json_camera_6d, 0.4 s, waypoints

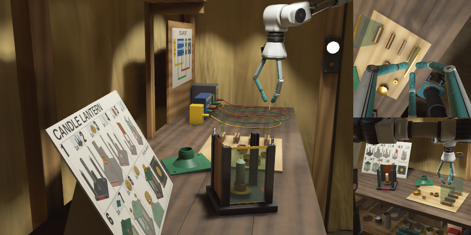R 341 -67 1326, -2 97 22, 96 8 -26, 20, tips 0 -17 200, 14 8 199, -14 9 199. Camera 402, 0 -98 -22
{"arm": {"position": [0.341, -0.067, 1.326], "rotation": [0.271, -0.211, 0.939, 0.962, 0.081, -0.259], "gripper": 0.020, "thumb": [0.000, -0.017, 0.200], "index": [0.014, 0.008, 0.199], "middle": [-0.014, 0.009, 0.199]}}

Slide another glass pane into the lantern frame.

{"arm": {"position": [0.342, -0.067, 1.329], "rotation": [0.266, -0.216, 0.939, 0.964, 0.081, -0.255], "gripper": 0.020, "thumb": [0.000, -0.017, 0.199], "index": [0.014, 0.008, 0.199], "middle": [-0.014, 0.009, 0.199]}}
